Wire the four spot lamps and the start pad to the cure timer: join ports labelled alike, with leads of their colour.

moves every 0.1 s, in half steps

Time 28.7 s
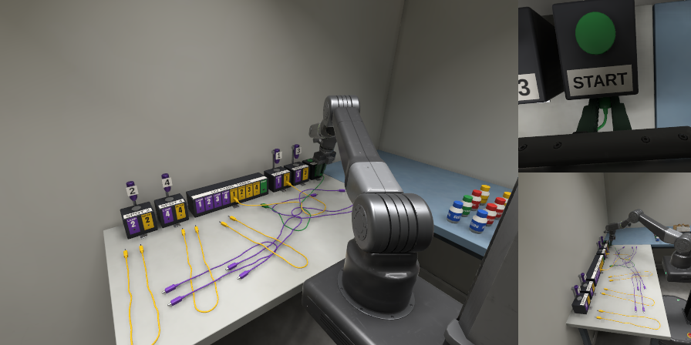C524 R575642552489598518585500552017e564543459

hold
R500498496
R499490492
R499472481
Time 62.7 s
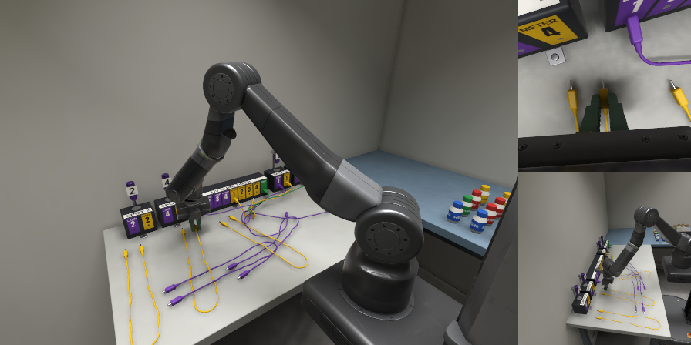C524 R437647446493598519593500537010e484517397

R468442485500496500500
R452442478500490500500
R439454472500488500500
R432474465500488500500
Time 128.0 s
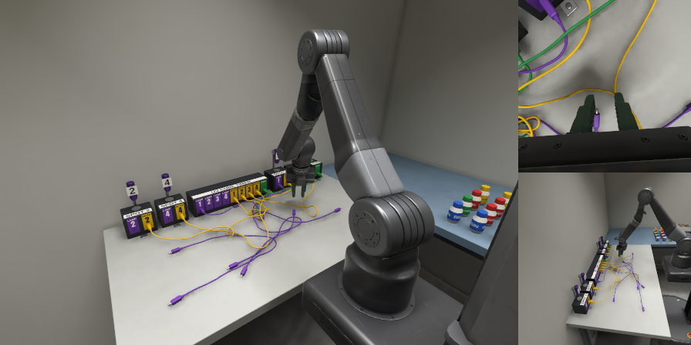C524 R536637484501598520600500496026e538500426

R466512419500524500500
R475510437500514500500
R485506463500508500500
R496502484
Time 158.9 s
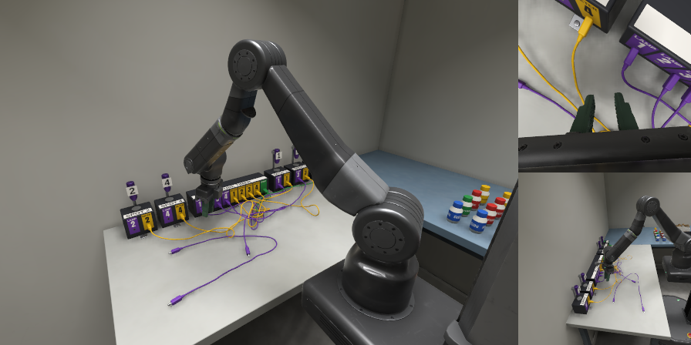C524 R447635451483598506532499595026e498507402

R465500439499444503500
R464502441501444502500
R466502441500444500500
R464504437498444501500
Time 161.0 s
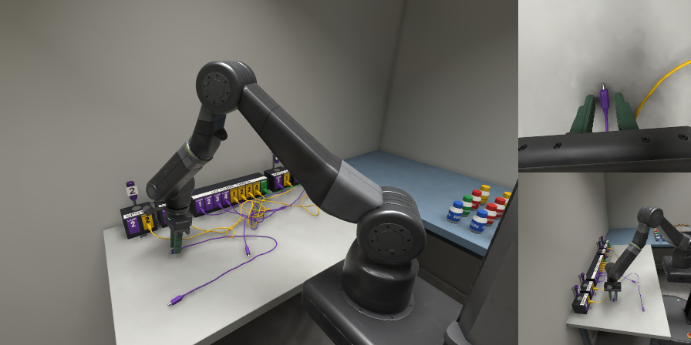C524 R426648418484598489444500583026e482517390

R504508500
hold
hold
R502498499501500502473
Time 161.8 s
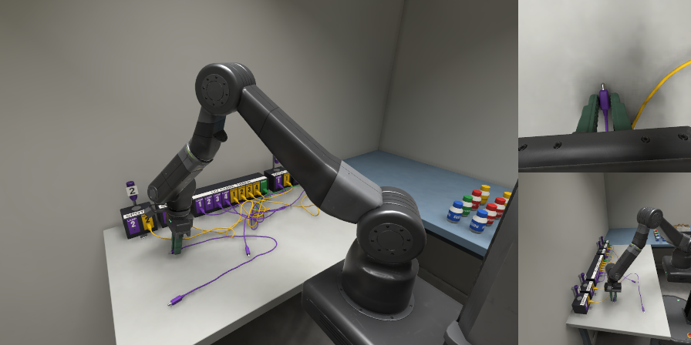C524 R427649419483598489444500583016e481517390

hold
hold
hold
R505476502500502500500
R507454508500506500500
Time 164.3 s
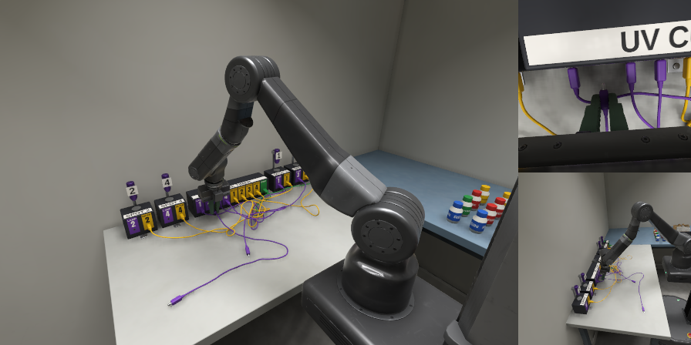C524 R452642467490598516585500553011e495514409

hold
hold
R495498509
R488498518
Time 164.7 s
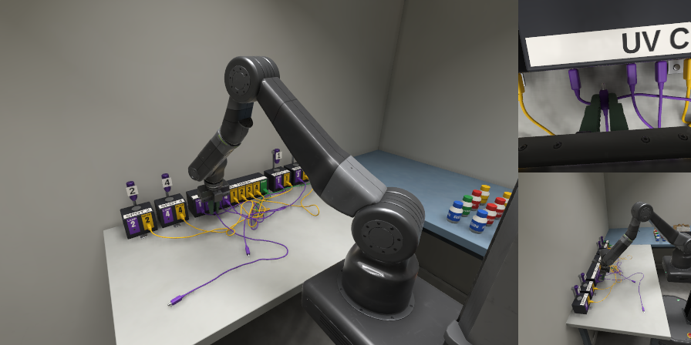C524 R451642467490598517585500553011e494515409

R485498523
R486498525
R489498522
R491498516
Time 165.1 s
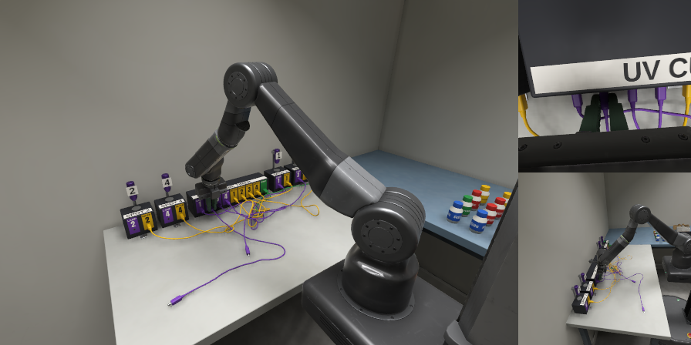C524 R448642472490598517585500553010e493518412

R490498517
R487498520
hold
R491500514
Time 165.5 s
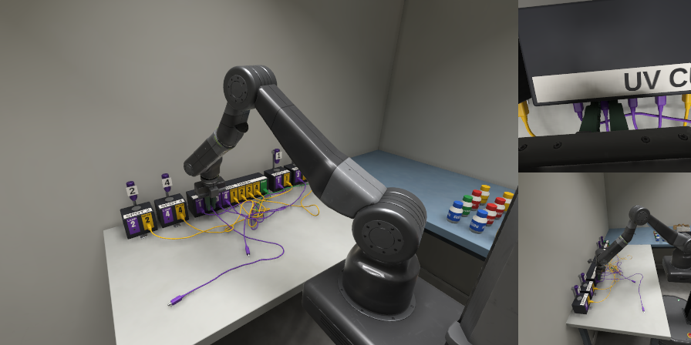C524 R447642473491598515585499553011e493519413

hold
hold
R497500503
R502500495
R504498494
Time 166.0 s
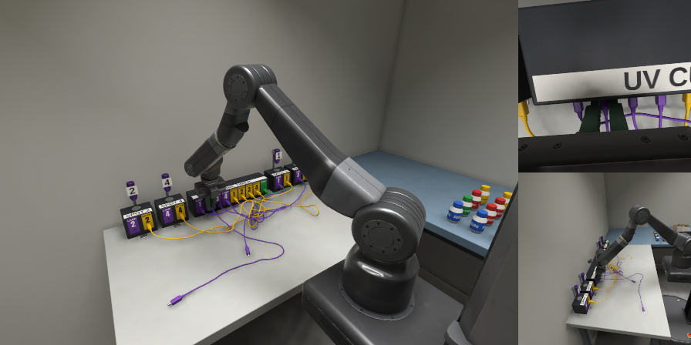C524 R447642473490598517585500553010e493518412

hold
hold
R503498497500500500516
hold
hold
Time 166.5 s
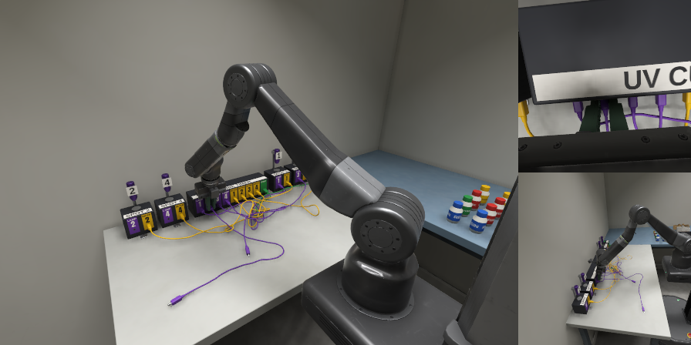C524 R447642473489598518585500553010e493518412

hold
hold
hold
R504486494
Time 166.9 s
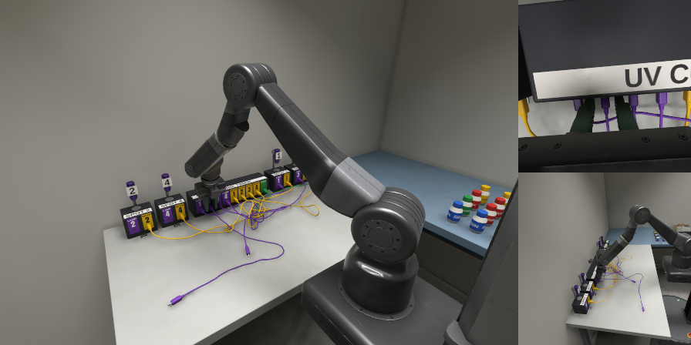C524 R447642473490598517585500553026e493518412

R510464487
R517450478500490500500
R523448467500472500500
R529458458500454500500
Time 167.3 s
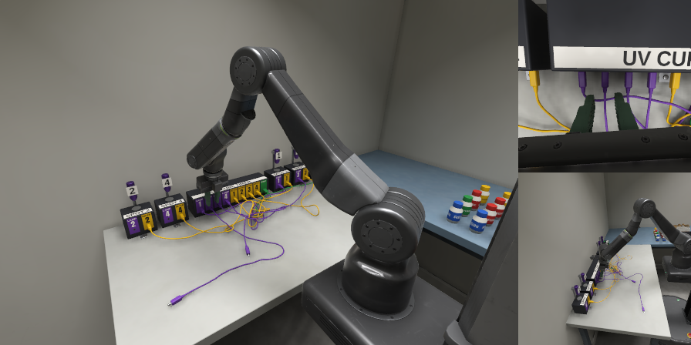C524 R451632467487598516576500565026e498510407

R533472453498444501500
R535486452498438501500
R533494454500434500500
R532500455499432498500
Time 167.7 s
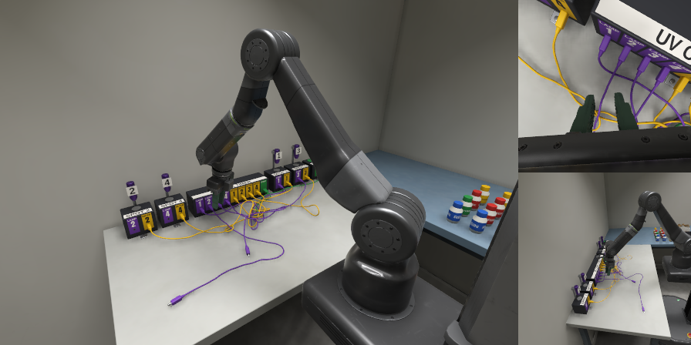C524 R458629457481598508537500593026e505502404

R530500456499432498500
R529502458500432500500
R529502460500432500500
R529502460500432500500
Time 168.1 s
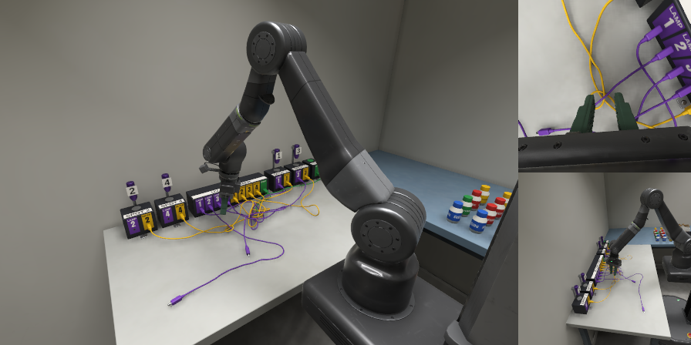C524 R464630448480598497486500599026e508499402

R528502461500432500500
R528504461500430500500
R528506461500430500500
R528506461500432500500
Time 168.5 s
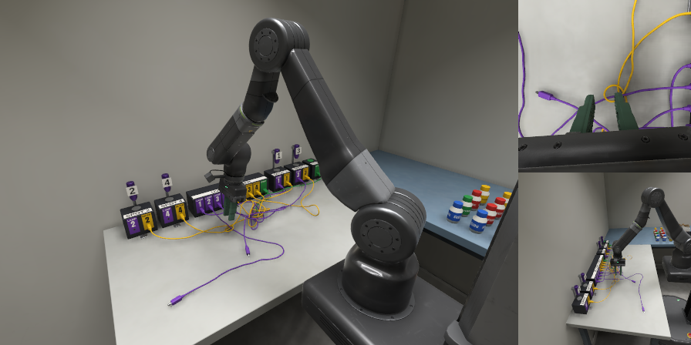C524 R470631439484598488438500578026e509497402

R529506460500432500500
R529508460500432500500
R531510458500432500500
R530512456500434500500
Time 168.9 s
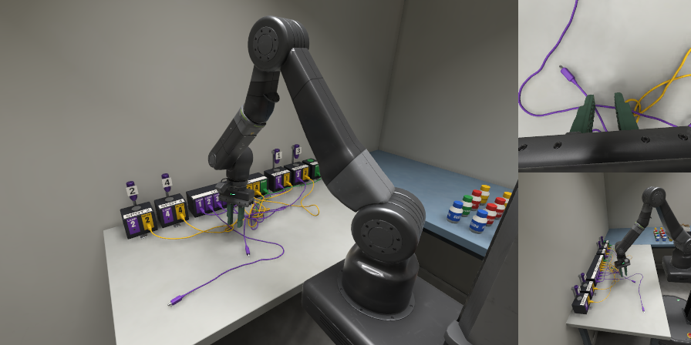C524 R476633430492598482407500537026e509497400

R532512455500434500500
R533514454500436500500
R535516452500438500500
R532516457499450498500
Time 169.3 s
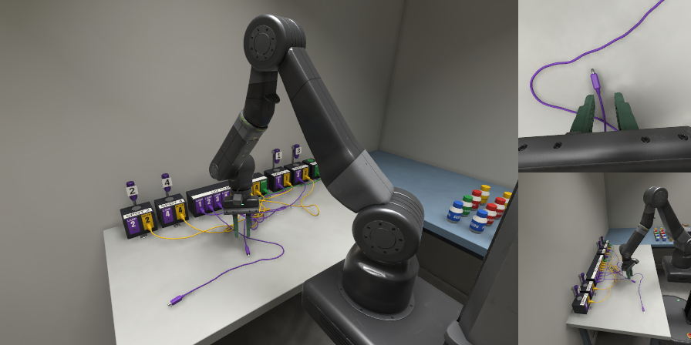C524 R483637420502598480401500490026e507497397

R525514466500466500500
R516510476500480500500
R508502488
hold
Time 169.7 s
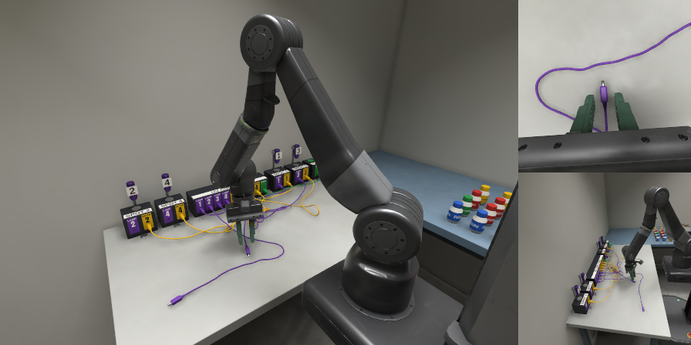C524 R486639416505598481403500477026e505497395

hold
hold
R503518501500498500500
R503536501
R502538499
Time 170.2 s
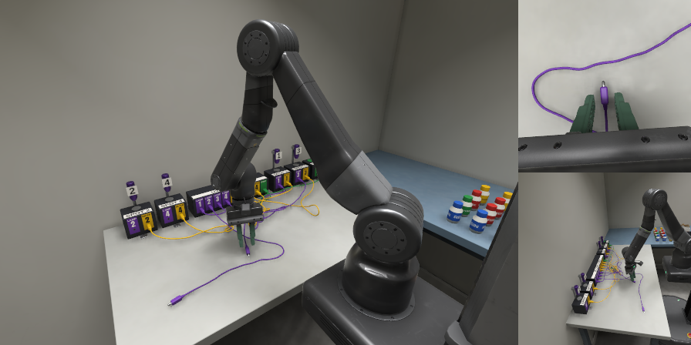C524 R486642416505598481403500476026e502500396

R502530499
R502522499
R502516499
R502508499
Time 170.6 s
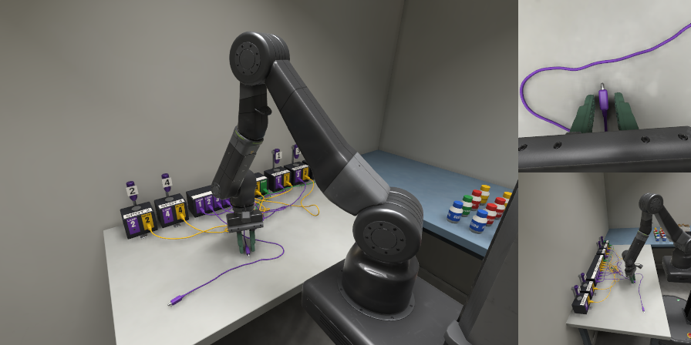C524 R486648416505598481403500476026e499504399

hold
hold
R502498499500500500473
hold
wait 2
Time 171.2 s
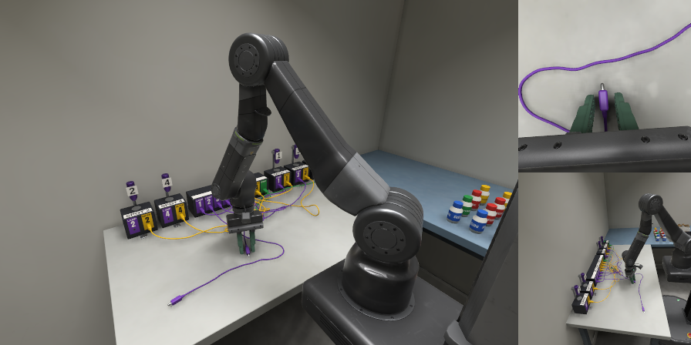C524 R486649416505598481403501476018e498504399

hold
hold
hold
hold
R494476500501504502500
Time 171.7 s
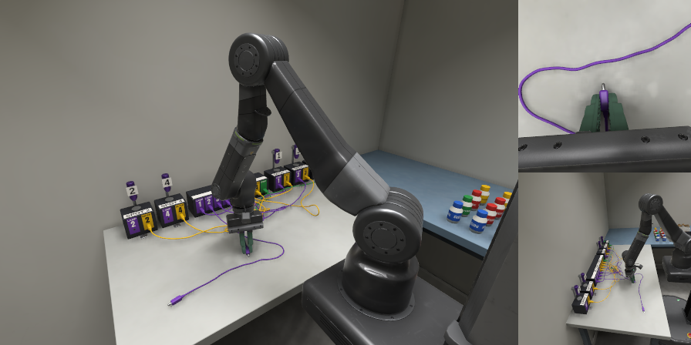C524 R486648416505598481403500477010e498504399

R484454504500510500500
R476442505498526501500
R469440508496544501500
R463446510496554500500
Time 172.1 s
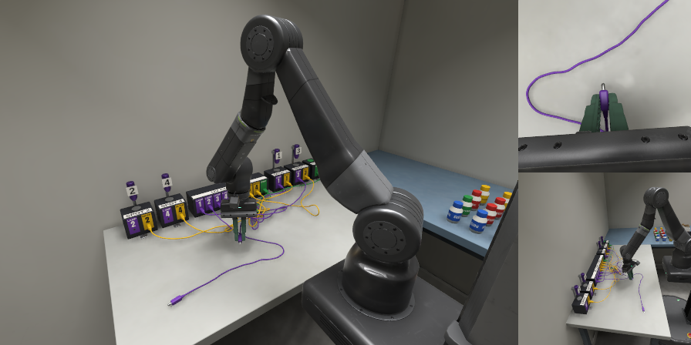C524 R479636418499598479400500502010e505497395

R458456513496558500500
R455468516496560501500
R453476517496562501500
R453486517496564501500
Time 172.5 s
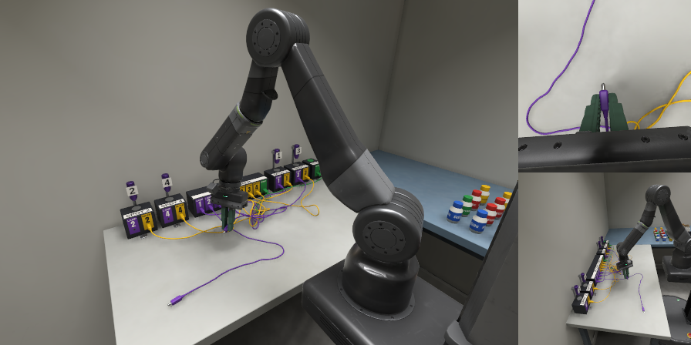C524 R469629422489597478412500547010e508495394

R454492519497564503500
R454498519497564503500
R454500519497564503500
R455500518498564505500
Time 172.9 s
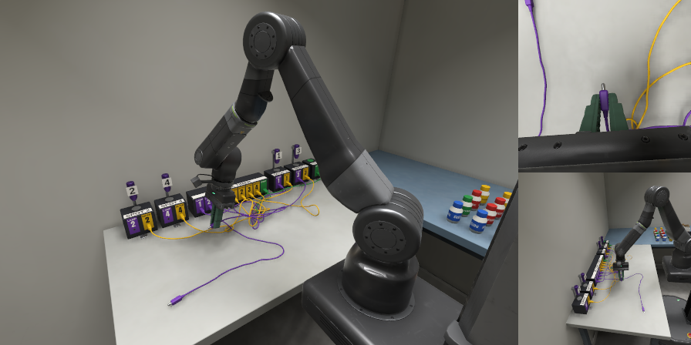C524 R458629426477596485445501583011e507496395

R457500517500566504500
R455500518500566504500
R454500519500564504500
R455502518500564504500
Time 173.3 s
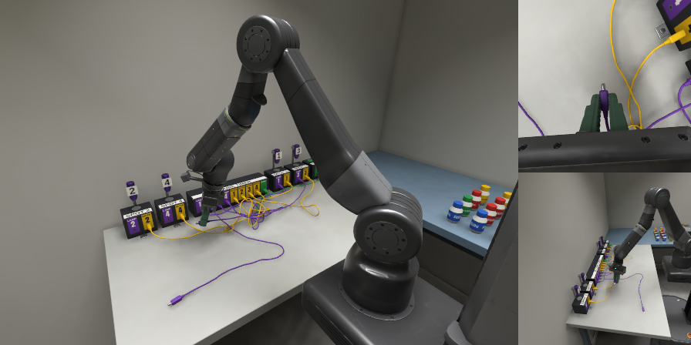C524 R448630430470595497492500600011e503497393

R455502518500566504500
R454500519501566504500
R454500520501564504500
R452502521502564506500
